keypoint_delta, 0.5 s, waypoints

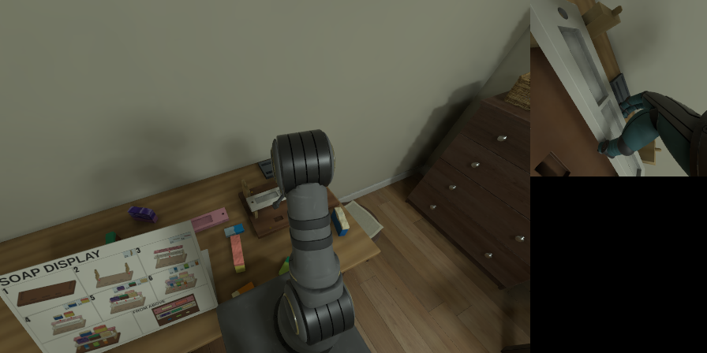R 92 675 538, 37 91 17, -42 0 91, 51, tips 13 7 105, 20 70 105, 5 70 105. Base. Camera 735, 0 74 67, 100 0 0

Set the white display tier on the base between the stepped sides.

R503500501493500513506500486t501521497i499488499m500488498 B500500500
